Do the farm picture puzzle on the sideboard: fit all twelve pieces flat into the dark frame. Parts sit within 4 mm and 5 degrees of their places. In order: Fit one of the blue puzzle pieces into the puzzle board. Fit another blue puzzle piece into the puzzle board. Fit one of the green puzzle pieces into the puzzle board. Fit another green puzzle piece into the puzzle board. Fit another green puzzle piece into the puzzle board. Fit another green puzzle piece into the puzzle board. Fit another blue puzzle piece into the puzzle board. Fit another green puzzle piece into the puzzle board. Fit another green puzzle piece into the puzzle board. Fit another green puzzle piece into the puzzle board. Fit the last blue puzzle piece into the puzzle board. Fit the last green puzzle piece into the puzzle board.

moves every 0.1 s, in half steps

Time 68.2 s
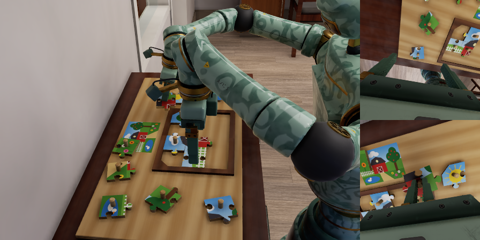C535 R481665517477597503514500599013e548612563 L503630411500600499513501599110e551593360

R595502408500514497500
R593500410501514498500
R589500412501512498500
R577504425498510499500
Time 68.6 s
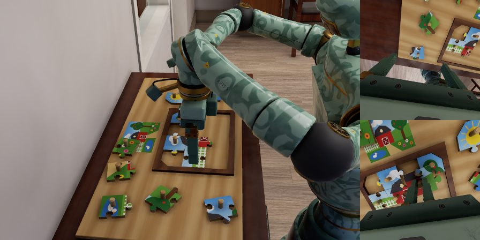C535 R500665498478597506523499597013e547610560 L503629411500600499513501599110e551593360

R557514445498508499500
R534530468498506499500
R515542483
R504538495
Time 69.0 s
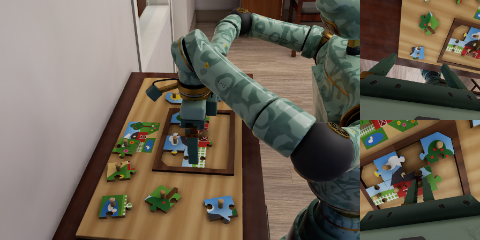C535 R506671492478597506526500596013e545613556 L503630411500600499513501599110e551593360

R502522501
R502506501
hold
hold
hold
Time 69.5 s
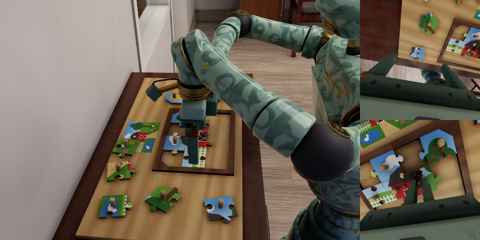C535 R506673492478597506526500596013e544614557 L503630411500600499513501599110e551593360

R500502500
R498506499500502500500
R498506499498502499500
R500506500
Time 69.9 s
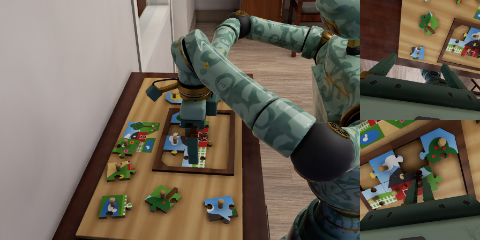C535 R505674492479598505527501596013e544615556 L503630411500600499513501599110e551593360

R502504501
R502504501
R500506500
R500508500
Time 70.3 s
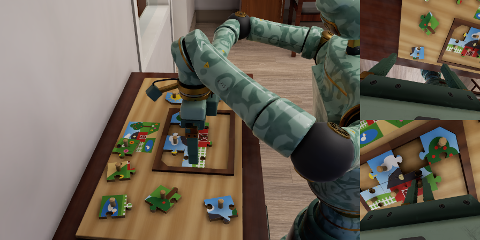C535 R505676492479598505527501596013e544616557 L503630411500600499513501599110e551593360

R502508501
R502506501
R502504501
hold
hold
